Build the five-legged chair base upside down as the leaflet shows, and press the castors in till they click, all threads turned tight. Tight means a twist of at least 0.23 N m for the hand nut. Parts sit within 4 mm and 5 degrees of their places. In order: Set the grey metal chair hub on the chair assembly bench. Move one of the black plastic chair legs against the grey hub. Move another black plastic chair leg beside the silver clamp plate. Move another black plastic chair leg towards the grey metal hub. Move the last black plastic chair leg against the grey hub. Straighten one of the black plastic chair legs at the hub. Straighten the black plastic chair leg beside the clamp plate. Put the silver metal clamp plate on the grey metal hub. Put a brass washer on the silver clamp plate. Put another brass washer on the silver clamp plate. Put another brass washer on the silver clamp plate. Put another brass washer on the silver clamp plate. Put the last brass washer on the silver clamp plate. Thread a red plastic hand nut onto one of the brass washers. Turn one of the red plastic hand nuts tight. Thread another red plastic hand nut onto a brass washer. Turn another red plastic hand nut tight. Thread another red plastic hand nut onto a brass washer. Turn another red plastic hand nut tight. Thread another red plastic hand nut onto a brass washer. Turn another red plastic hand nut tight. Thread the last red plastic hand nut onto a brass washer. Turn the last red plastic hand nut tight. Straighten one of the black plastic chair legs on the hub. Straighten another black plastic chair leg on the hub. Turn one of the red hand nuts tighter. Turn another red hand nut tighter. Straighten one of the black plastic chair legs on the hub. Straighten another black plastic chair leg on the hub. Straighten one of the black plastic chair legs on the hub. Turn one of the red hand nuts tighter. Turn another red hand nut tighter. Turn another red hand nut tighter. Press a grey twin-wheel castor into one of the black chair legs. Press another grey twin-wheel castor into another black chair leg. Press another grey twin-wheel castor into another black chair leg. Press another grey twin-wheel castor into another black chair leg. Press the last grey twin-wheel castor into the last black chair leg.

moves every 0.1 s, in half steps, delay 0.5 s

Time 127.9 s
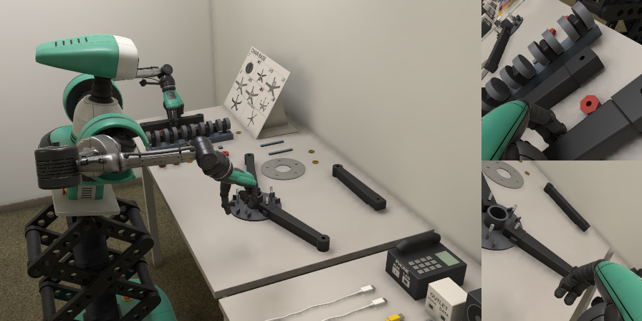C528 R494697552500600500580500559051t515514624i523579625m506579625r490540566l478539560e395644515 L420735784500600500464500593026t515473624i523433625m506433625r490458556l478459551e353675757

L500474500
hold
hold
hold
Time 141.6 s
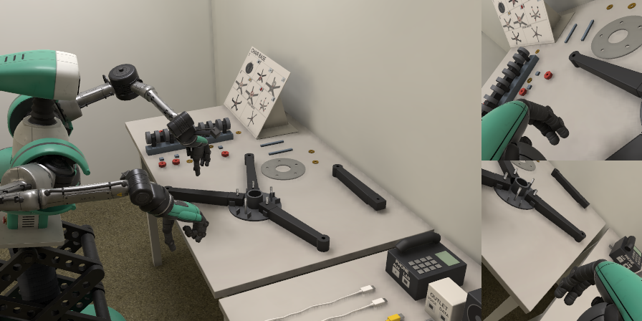C528 R462697514500600501580500559051t515514624i523579625m506579625r490540566l478539560e363644477 L462712637500600500473500404050t515486624i523421625m506421625r490460566l479461560e401651679

L459488603502530499500
L453486598502532499500
L444486591501532502500e381520552
L436486587501530502500e377524541
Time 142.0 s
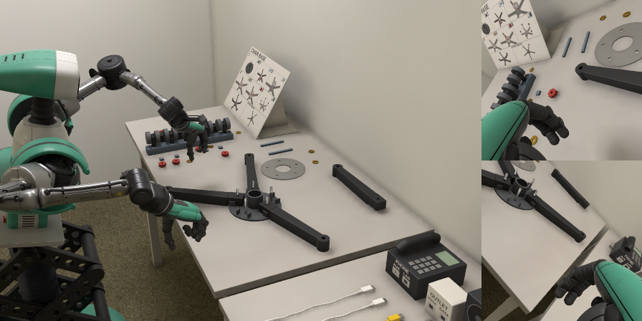C528 R462697515500600501580500559051t515514624i523579625m506579625r490540566l478539560e363644477 L457709657500600500454499411050t515486624i523421625m506421625r490460566l479461560e386649699

L427486580500528500500e372532528
Re499506503 L421488576500528500500
L416488567500528500500
L409492561501526502500
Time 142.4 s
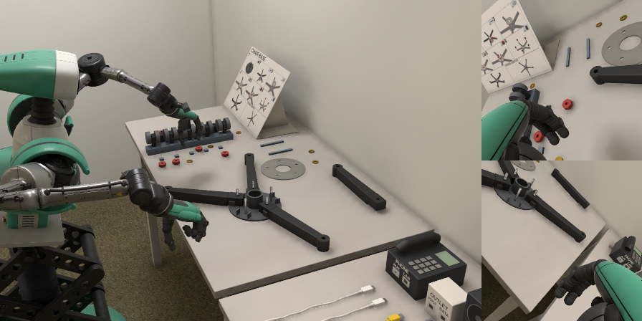C528 R462697515500600501580500559051t515514624i523579625m506579625r490540566l478539560e363644477 L449706681500600500432500426050t515486624i523421625m506421625r490460566l479461560e363652714

L406486556501524502500
L402490553501524502500
L403490550500524500500e399560456
L403490549501524502500
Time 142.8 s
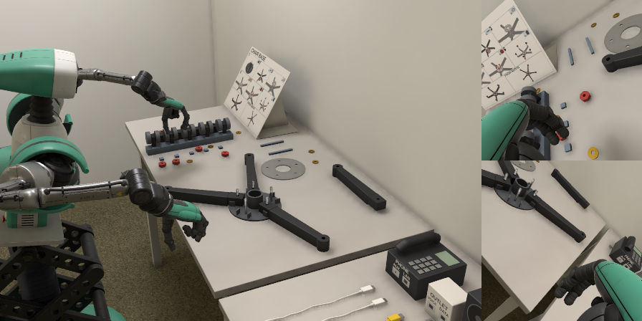C528 R462697514500600501581500559051t515514624i523579625m506579625r490540566l478539560e363643477 L434703698500600500418500443050t515486624i523421625m506421625r490460566l479461560e336659721

L403490549501524502500
L403492550499524503500
L407490549499524503500
L412490545501522502500e467538461
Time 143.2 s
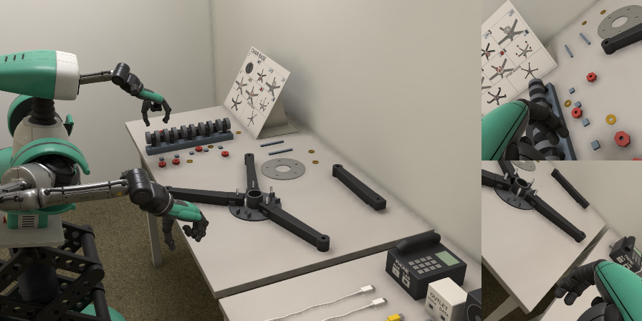C528 R462696515500600501581500559051t515514624i523579625m506579625r490540566l478539560e363644477 L415701710500600500409500459050t515486624i523421625m506421625r490460566l479461560e311670716

L430494536501518502500
L450496527499512503500
L473498514499506503500
hold
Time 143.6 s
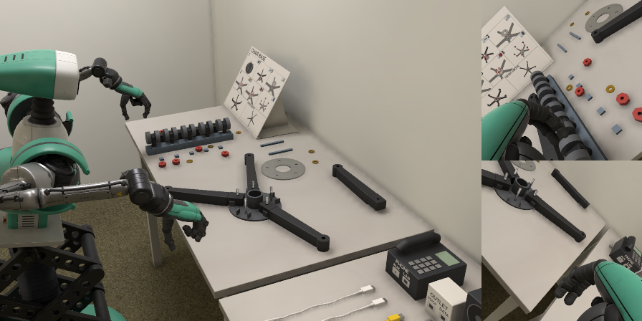C528 R462697515500600501581500559051t515514624i523579625m506579625r490540566l478539560e363644477 L397699719500600500404500474050t515486624i523421625m506421625r490460566l479461560e293682706

hold
hold
B500502500
B501509500
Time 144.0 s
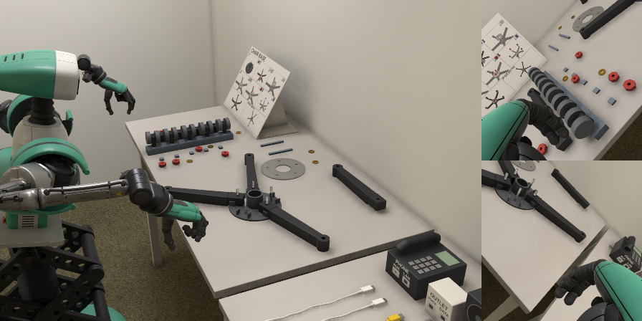C528 R461697515500600501581500559051t515514624i523579625m506579625r490540566l478539560e363644477 L381698727500600501401501488050t515486624i523421625m506421625r490460566l479461560e288688699

B503519500
B505529500
L499504509 B506537500
B506545500
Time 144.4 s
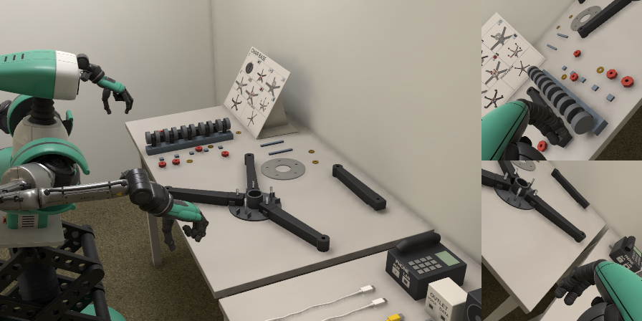C528 R462697515500600501581500559051t515514624i523579625m506579625r490540566l478539560e363644477 L379698728500600500401500490050t515486624i523421625m506421625r490460566l479461560e287688699

B507552500
B508558500
B509562500
B510565500
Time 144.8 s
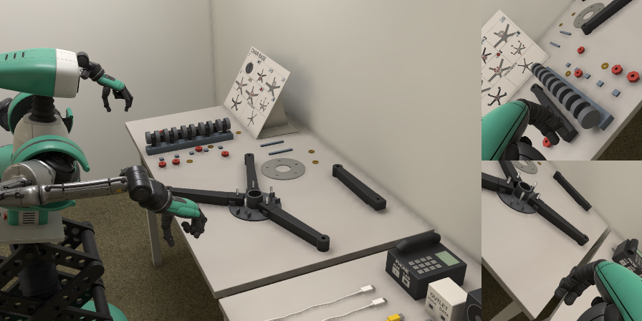C528 R460697521500600501581500559051t515514624i523579625m506579625r490540566l478539560e362644484 L377697734500600501401500490050t515486624i523421625m506421625r490460566l479461560e286688706

B510565499
B510564499
B509562500
B508558500
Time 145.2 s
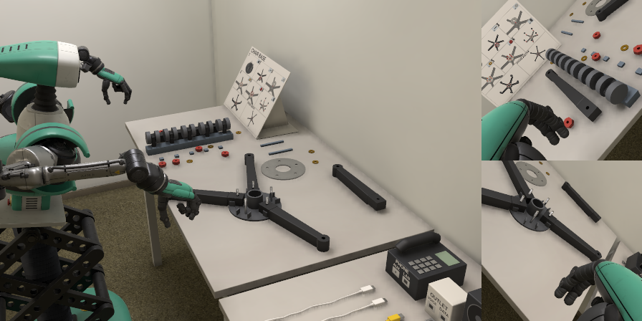C528 R456697539500600501580500559051t515514624i523579625m506579625r490540566l478539560e357644505 L373697752500600500401500490050t515486624i523421625m506421625r490460566l479461560e281688727

B507552500
B507544500
B506536500
B504527500
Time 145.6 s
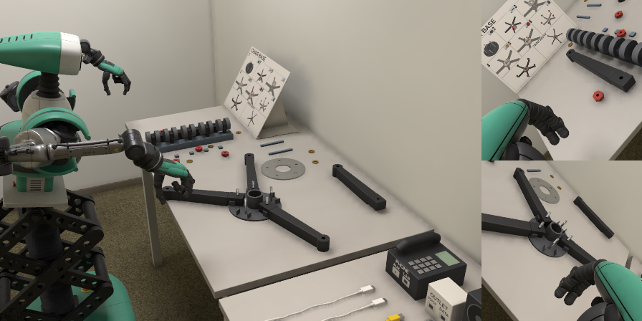C528 R450696566500600500581500559051t515514624i523579625m506579625r490540566l478539560e350644532 L367698780500600500401500490050t515486624i523421625m506421625r490460566l479461560e275688754

B502517500
B501507500
hold
hold
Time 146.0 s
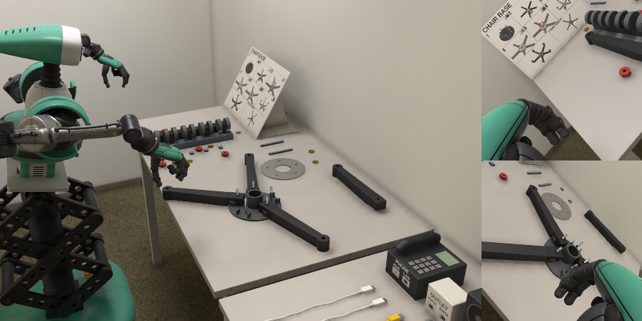C528 R443696592500600500581500559051t515514624i523579625m506579625r490540566l478539560e345644554 L361698805500600500401500490050t515486624i523421625m506421625r490460566l479461560e270688775

hold
hold
hold
hold
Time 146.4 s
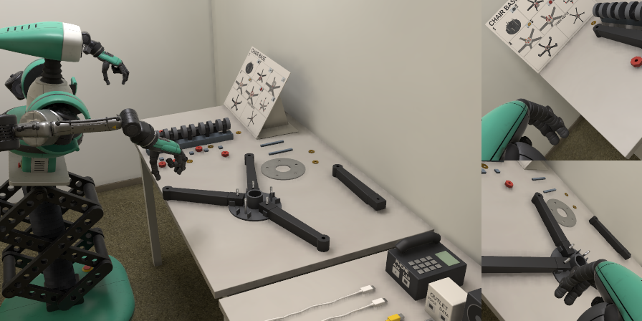C528 R442696599500600500581500559051t515514624i523579625m506579625r490540566l478539560e343644562 L359698813500600500401500490050t515486624i523421625m506421625r490460566l479461560e268688783

hold
hold
hold
hold
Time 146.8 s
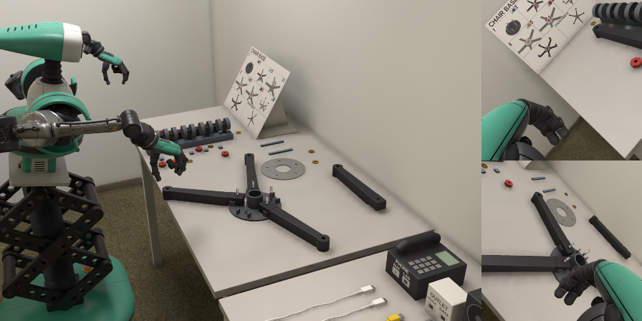C528 R442697599500600501581500559051t515514624i523579625m506579625r490540566l478539560e343644562 L360697812500600500401500490050t515486624i523421625m506421625r490460566l479461560e268688783

R501500527500494500500
R506500556500488500500
R508500585500482500500
R509500601500480500500
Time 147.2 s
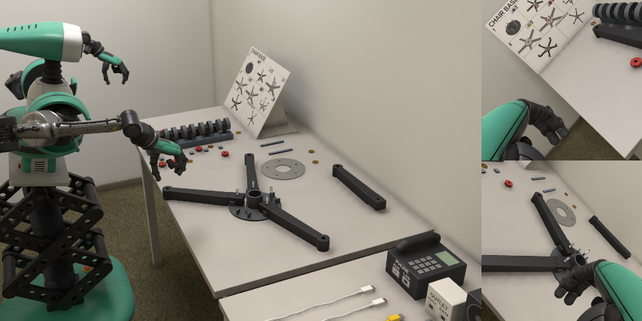C528 R442697599500600501581500559051t515514624i523579625m506579625r490540566l478539560e343644562 L360697812500600500401500490050t515486624i523421625m506421625r490460566l479461560e268688783

R511500611500478500500
R511500611502476499500
R511500611502476499500
R511498611501478497500
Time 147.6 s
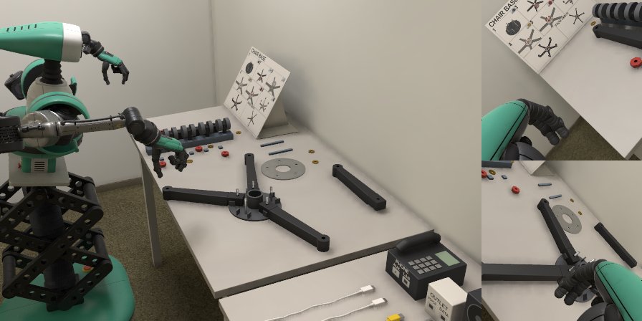C528 R443697606499600500577500564051t515514624i523579625m506579625r490540566l478539560e346644561 L359697812500600500401500490050t515486624i523421625m506421625r490460566l479461560e268688783

R511498611501478497500
R513496610502478499500
R513496606502478499500e633642554
R511498607504478499500e621630581
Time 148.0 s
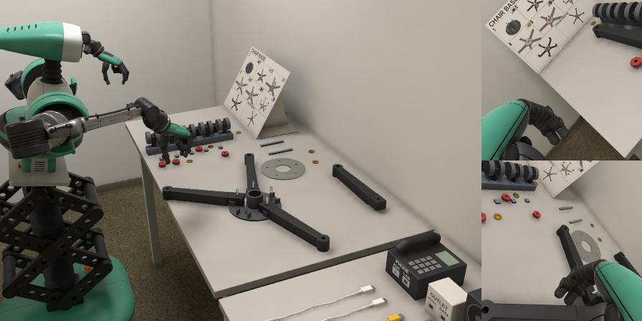C528 R445697627499600500567501574051t515514624i523579625m506579625r490540566l478539560e362646560 L359698812500600500401500490050t515486624i523421625m506421625r490460566l479461560e268688783

R507496611502478499500e606596597
R501498613500476500500
R497498614501474497500
R495500615501474497500
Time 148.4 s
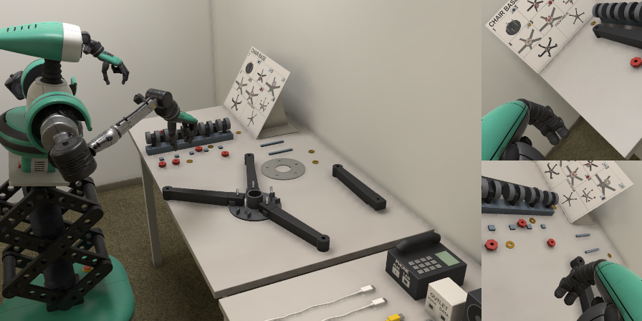C528 R448697653499600500552501586051t515514624i523580625m506579625r490540566l478539560e388664563 L359698812500600500401500490050t515486624i523421625m506421625r490460566l479461560e268688783

R493498613502474499500
R490498612502474499500
R486500612502474499500
R483500611502474499500
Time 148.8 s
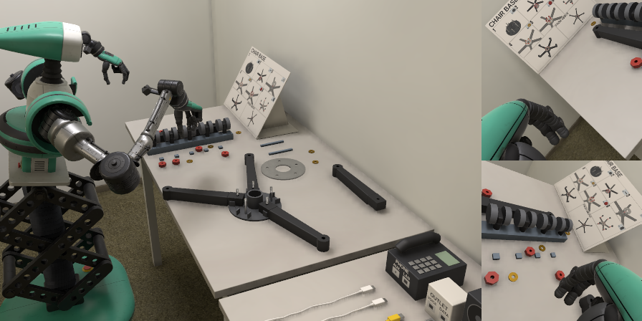C528 R450696673499600500538501592051t515514624i523580625m506579625r490540566l478539560e411685582 L360697812500600500401500490050t515486624i523421625m506421625r490460566l479461560e268688783

R479498610502472499500
R477498611502472499500
R477500611502472499500
R476500609502472499500
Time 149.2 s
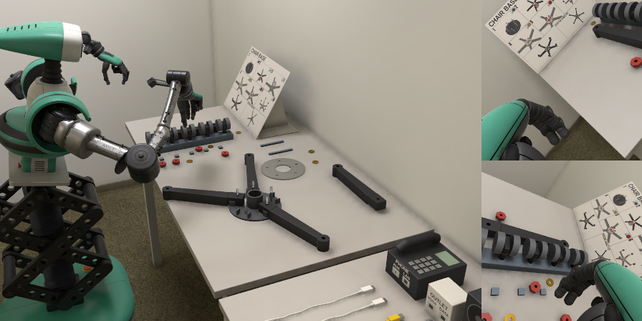C528 R448697700499600499517501598051t515514624i523580625m506579625r490540566l478539560e423690605 L360698812499600500401499490050t515486624i523421625m506421625r490460566l479461560e268688783

R474500610502472499500e497470595
R474502610502472499500e488466594
R478520602504474499500e480478590
R479544593504478500500
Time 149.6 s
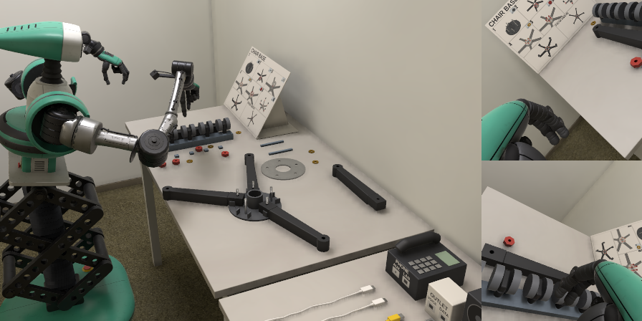C528 R444696724499600499497501600051t515514624i523580625m506579625r490540566l478539560e428689627 L360698812499600500401500490050t515486624i523421625m506421625r490460566l479461560e268688783

R488572566503484501500
R496590540502490499500
R501582521
R500562511502498499500
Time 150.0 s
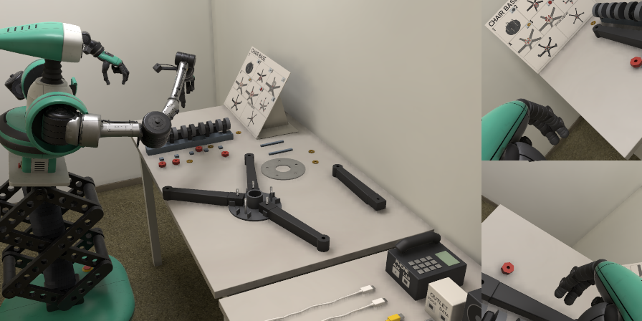C528 R439697747500600498477501597051t515514624i523580625m506579625r490540566l478539560e427683649 L360698812499600500401500490050t515486624i523421625m506421625r490460566l479461560e268688783

R501532504
R501512502
hold
hold
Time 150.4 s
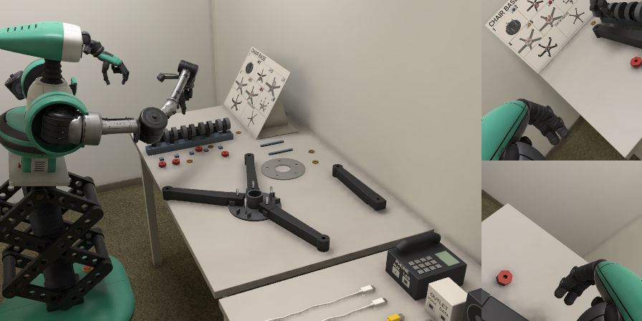C528 R436713759500600499466501594051t515514624i523580625m506579625r490540566l478539560e421684662 L359698813500600500401500490050t515486624i523421625m506421625r490460566l479461560e268688783

R501520497t500502500i500498500m500498500
R503540497503498501500t500505500i500495500m500495500
R505554496t500505500m500495500
R506554498t500501500i500499500m500499500
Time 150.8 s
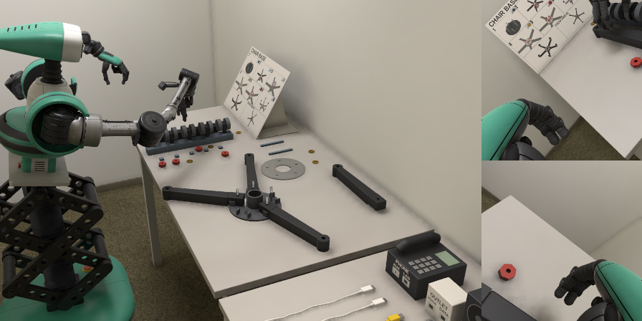C528 R436719761500600499466501594051t515514624i523580625m506579625r490540566l478539560e420688662 L359698813500600500401500490050t515486624i523421625m506421625r490460566l479461560e268688783

R503548497t501508499i500496499m500496499r500500499l501500499
R502538499t500501500i500498500m500499500r501500500l501500500
R500530500t500505499i500496499m500497499
R498526501t500498500i500500501m500500501
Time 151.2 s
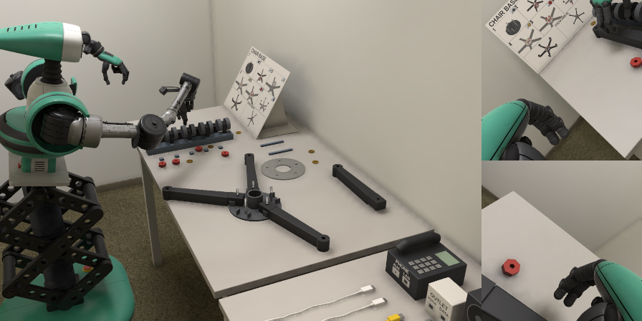C528 R437724760500600501465499594044t515517624i523576626m506576625r490540566l478539560e420690662 L359698812500600500401500490050t515486624i523421625m506421625r490460566l479461560e268688783

R500516500i500501500
Rt500498501r499500500
R499500498
hold
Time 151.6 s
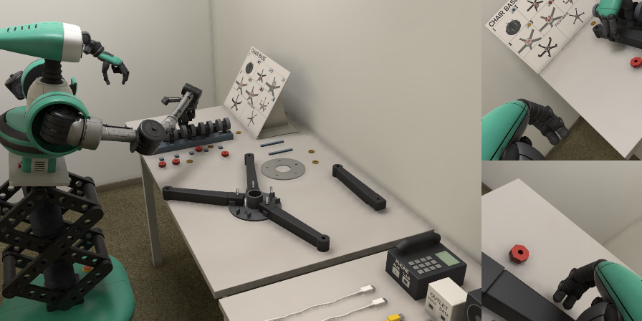C528 R437734760500600501465499594037t515522624i523573625m506573625r490540566l479539559e418695661 L359698812500600500401500490050t515486624i523421625m506421625r490460566l479461560e268688783

hold
Rt500503500i500498500m500496499
Rt500506500i500492501m500494500
Rt500506500i500490501
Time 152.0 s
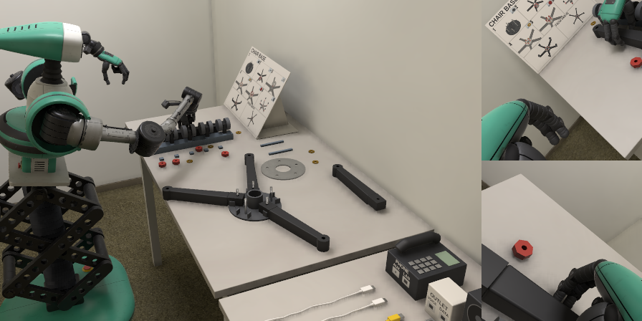C528 R437737760500600501465499594038t515520624i523573625m506573626r490540566l479539560e417696661 L359698813500600500401500490050t515486624i523421625m506421625r490460566l479461560e268688783

Rt500502500i500495500m500495500
Rt500507499i500496499m500497499
Rt501520494i499490496m500492496r500501498l500501498
Rt503532489i498485495m500487494r500500497l500500497
Rt504535486i498483494m499485493r500500497l501500497
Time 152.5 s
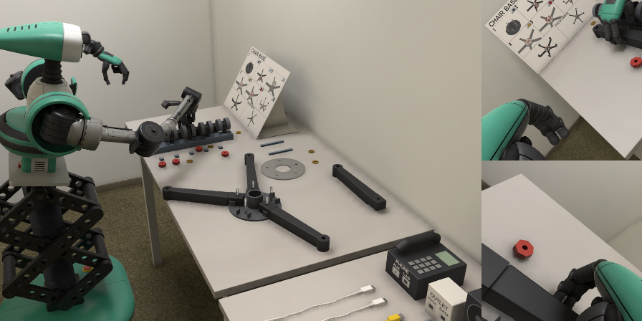C528 R437737760500600500465500594033t515523625i524571626m506569625r490540566l479539560e418697661 L359698812500600500401500490050t515486624i523421625m506421625r490460566l479461560e268688783

Ri497482494m499484494r500500497l501500497
Rr500500497
Rr500500497l500500498
Rt504532487i498482494r500501497l500500498
Rt503531489m499485494l500501498
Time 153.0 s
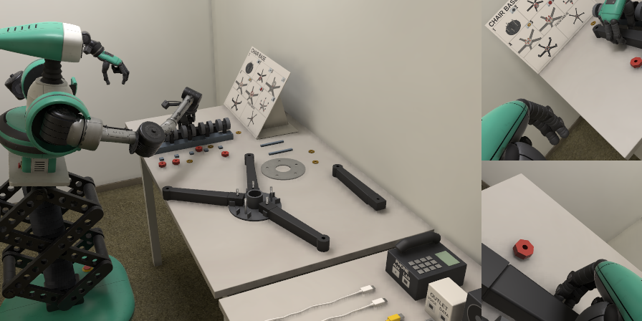C528 R437737760500600501465499594027t515526624i524567625m507567625r490540564l479539558e418697661 L360698812500600500401500490050t515486624i523421625m506421625r490460566l479461560e268688783

R500498500t503529489i499483495m499486494r500501497l500501498
Rt503528490i499484495l500501498
Rt503527491i498485496m500487495r500501498
Rt503526491m500488495l500501499
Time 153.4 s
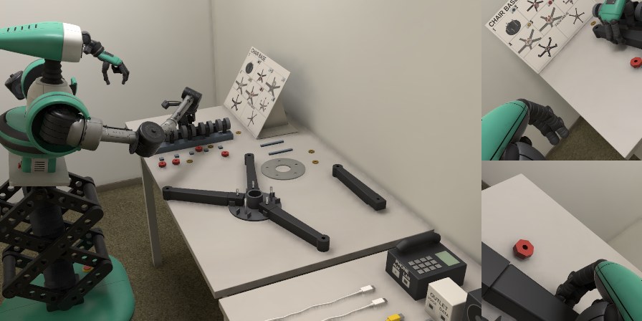C528 R437737760500600501465499594026t515526624i523567626m506567625r490540561l479539555e418697661 L360698813500600500401500490050t515486624i523421625m506421625r490460566l479461560e268688783

Rt502525492i498486496r500501499
R500496500m499488496r499502499
R500488500t502524492
R500476500m500489496e508484499
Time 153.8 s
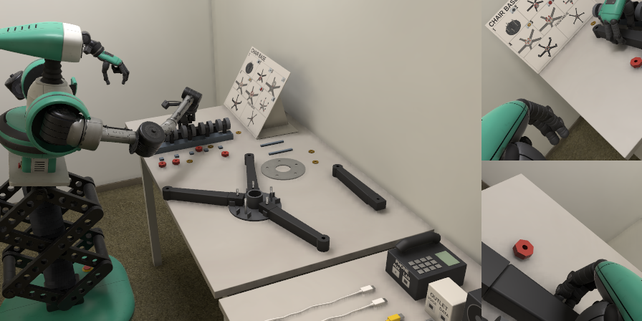C528 R437737760500600501465499594026t515526624i524567626m506567625r490541557l478541552e418697661 L360698813500600500401500490050t515486624i523421625m506421625r490460566l479461560e268688783

R500456500
R499440498t503525492m500488495
R497430499
R499428498
R500436500
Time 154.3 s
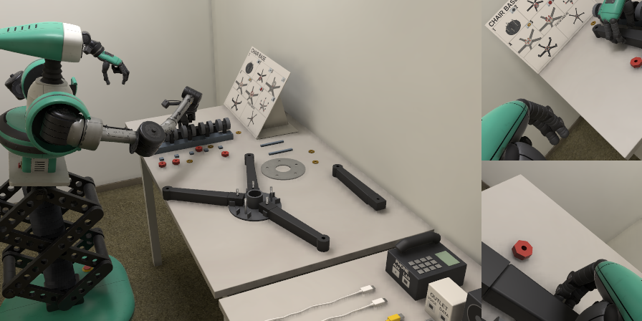C528 R437736760500600501465499594026t515526624i524567626m506567625r490543556l478541551e418696661 L360698813500600500401500490050t515486624i523421625m506421625r490460566l479461560e268688783

R500454500
R500474500
hold
hold
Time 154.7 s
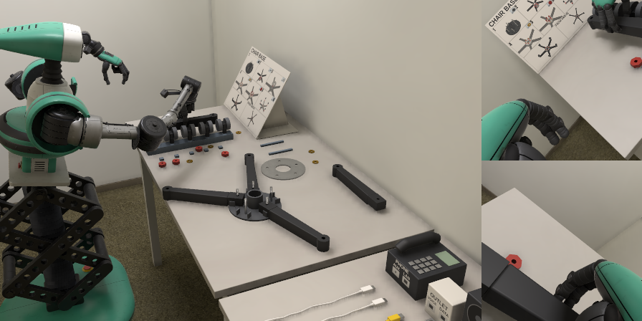C528 R437723760500600501465499594026t515526624i524567626m507567625r489543556l478541551e420691661 L360698813500600500401500490050t515486624i523421625m506421625r490460566l479461560e268688783

R499498498
hold
R499494498
R500472494
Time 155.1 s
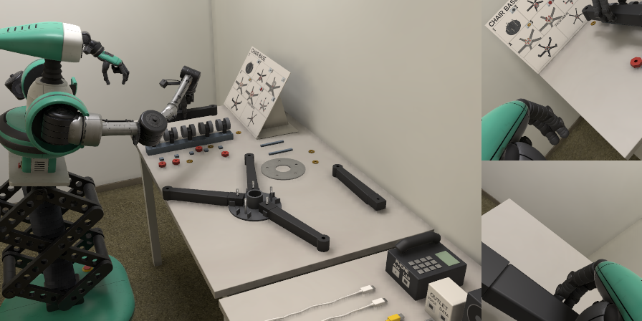C528 R437715760500600501465499594026t515526624i524567626m507567625r489543556l478541551e421687662 L360698813500600500401500490050t515486624i523421625m506421625r490460566l479461560e268688783

R503444486500504500500
R508422469500512500500
R512416451500520500500e526474454
R519438425500530500500e531492422
R526470403500540500500e529512400
R531492393500544500500e521522388
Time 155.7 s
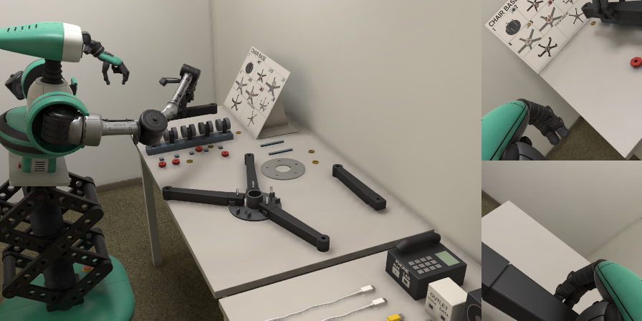C528 R438712759500600501465499594026t515526624i524567626m507567625r489543556l478541551e421686662 L360698813500600500401500490050t515486624i523421625m506421625r490460566l479461560e268688783

R530496391500544500500
R528498392500544500500
R528500392500544500500
R530500391500546500500
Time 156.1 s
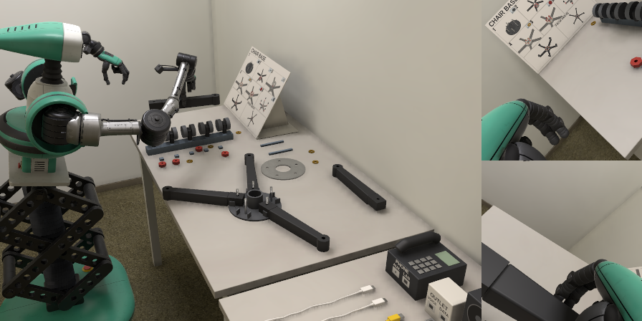C528 R441698747500600501482499598026t516526624i524567626m507567625r489543556l478541551e426682652 L359698813500600500401500490050t515486624i523421625m506421625r490460566l479461560e268688783

R529500389498546501500
R530498391498544501500e477494404
R530498391500544500500e472488406
R530500391500544500500e467488410
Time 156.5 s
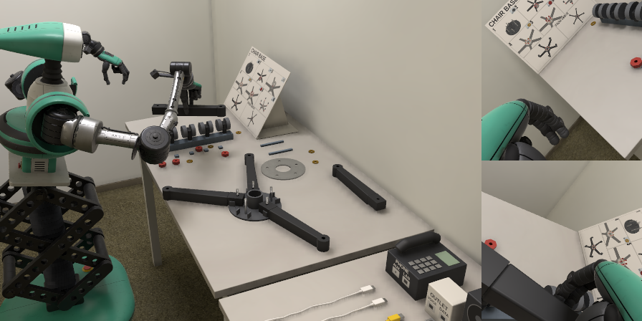C528 R447698724502600502515498599026t516526624i524567626m507567625r489543556l478541551e429687629 L360698812500600500401500490050t515486624i523421625m506421625r490460566l479461560e268688783

R530500391498544501500e463486416
R531498393498544501500e458480422
R529498393497546499500
R529498393497546499500
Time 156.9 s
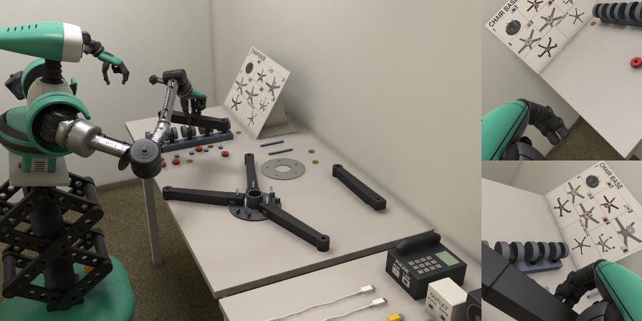C528 R453698701502600501546498589026t516526624i524567626m507567625r489543556l478541551e425688608 L360697812500600500401500490050t515486624i523421625m506421625r490460566l479461560e268688783

R529498393497544499500
R529498393500544500500
R529498393500544500500
R531498393498544501500
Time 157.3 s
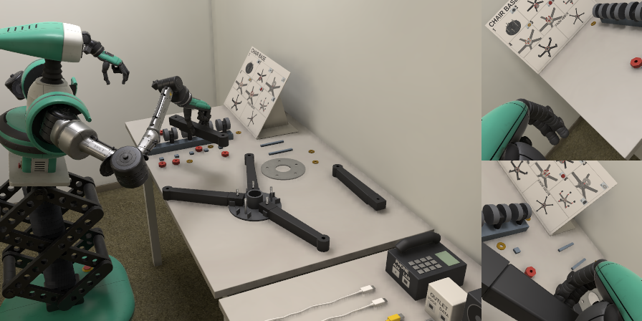C528 R459698678503600501572498569026t516526624i524567626m507567625r489543556l478541551e417684589 L360697812500600500401500490050t515486624i523421625m506421625r490460566l479461560e268688783

R531498393497544499500
R529498393497544499500
R529498393497544499500
R529496393498544501500
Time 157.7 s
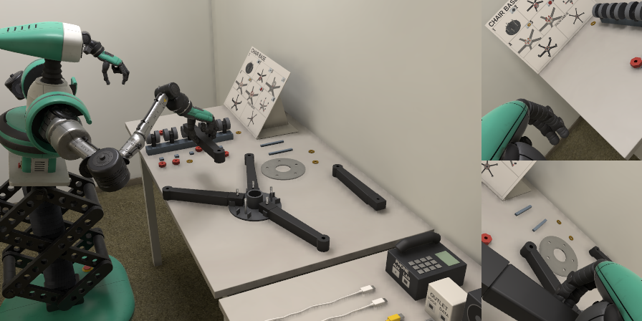C528 R465698656503600499591497542026t516526624i524567626m507567625r489543556l478541551e406679575 L360698812500600500401500490050t515486624i523421625m506421625r490460566l479461560e268688783

R531498393498544501500
R531498393499544498500
R529498393499544498500
R529500393498544501500
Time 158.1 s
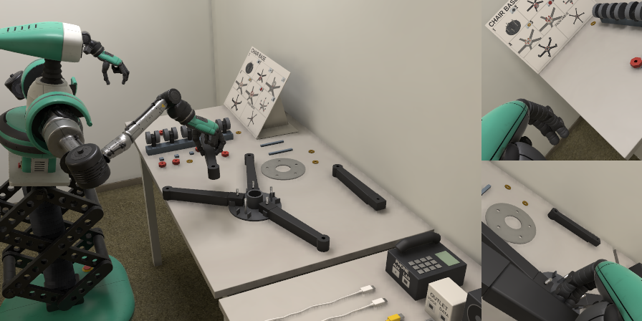C528 R472698633503600497599497510026t516526624i524567626m507567625r489543556l478541551e395671566 L360698812500600500401500490050t515486624i523421625m506421625r490460566l479461560e268688783

R529508398498544501500
R525538416497536499500
R517564441497524499500
R509568467498514501500
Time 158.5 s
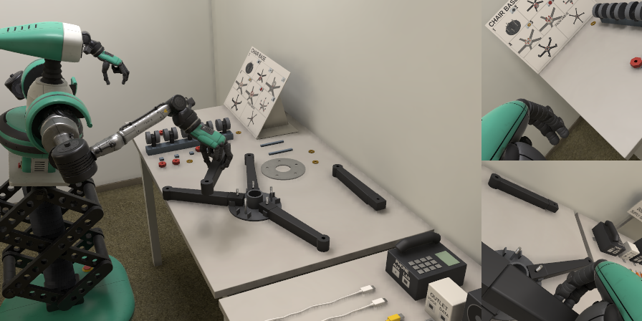C528 R478698609503600496597497478026t516526624i524567626m507567625r489543556l478541551e388665563 L360698812500600500401500490050t515486624i523421625m506421625r490460566l479461560e268688783

R505552483500508500500
R500528496
hold
R498498501
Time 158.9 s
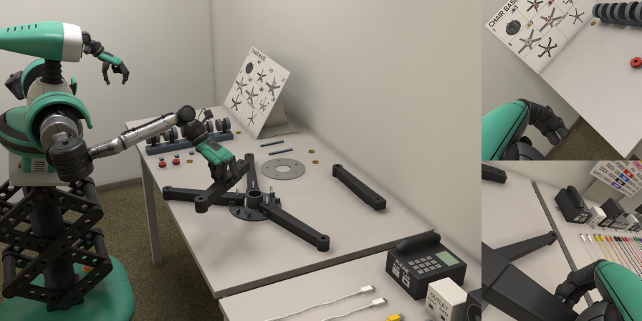C528 R483703590501600494587497451026t516526624i524567626m507567625r489543556l478541551e386663562 L360698812500600500401500490050t515486624i523421625m506421625r490460566l479461560e268688783

Rt504526492i498485495
R500500500
R497514499499502503500
R494528496500502504500
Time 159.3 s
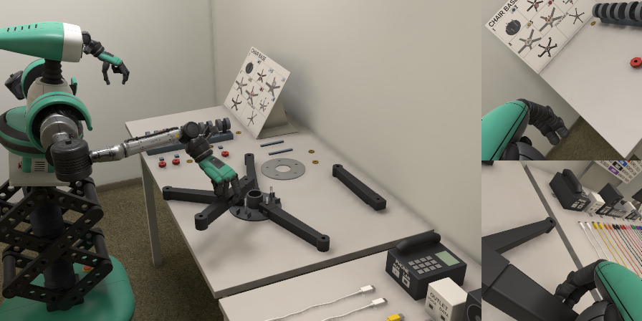C528 R484713586501600494585497447026t516526624i524567626m507567625r489543556l478541551e386664562 L360698812500600500401500490050t515486624i523421625m506421625r490460566l479461560e268688783

R492532496500500506500
R495526498500500504500
R497518499
R498512501
R498508501
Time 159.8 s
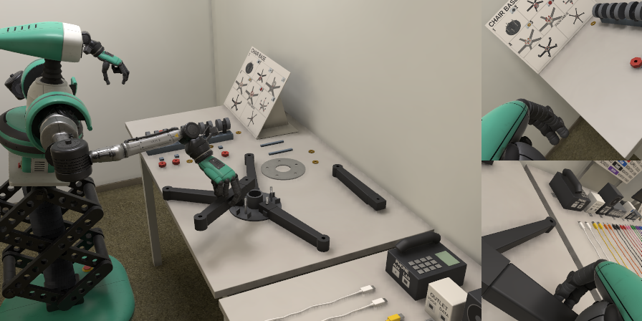C528 R484714586500600494584497447026t516525625i524566626m507566625r489543556l478541551e387664562 L360697812500600500401500490050t515486624i523421625m506421625r490460566l479461560e268688783

R498510501
R500514500
R500514500t502527491
R500508500
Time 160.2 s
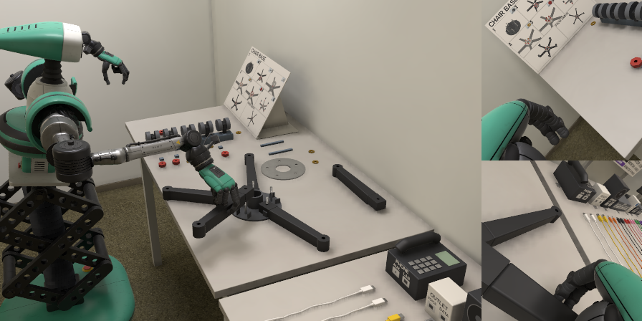C528 R483720585497600494584499446026t517525625i524566626m507566625r489543556l478541551e387664562 L360697812500600500401500490050t515486624i523421625m506421625r490460566l479461560e268688783

hold
R498498501
hold
hold
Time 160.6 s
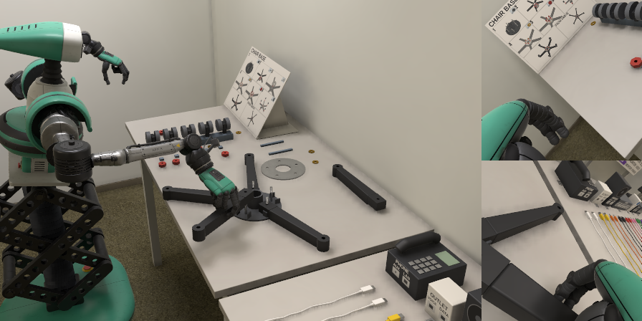C528 R483723585497600494584499446026t517525625i524566626m507566625r489543556l478541551e387665562 L360698812500600500401500490050t515486624i523421625m506421625r490460566l479461560e268688783

hold
R500508500501500502500
R500520500
R502526499501500502500
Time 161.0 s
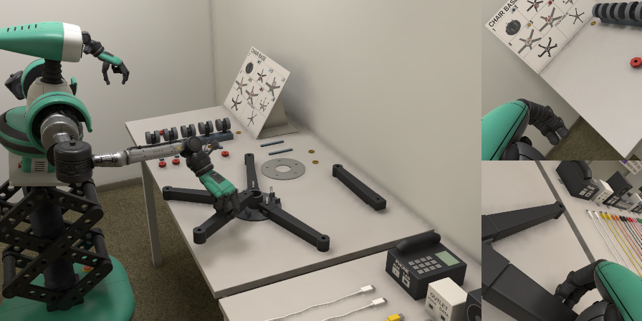C528 R483725585497600494584499446026t516525625i524566626m507566625r489543556l478541551e387665562 L360698812500600500401500490050t515486624i523421625m506421625r490460566l479461560e268688783

R502522499501500502500
R504514499499498503500
R504508499
R499504503498502501500
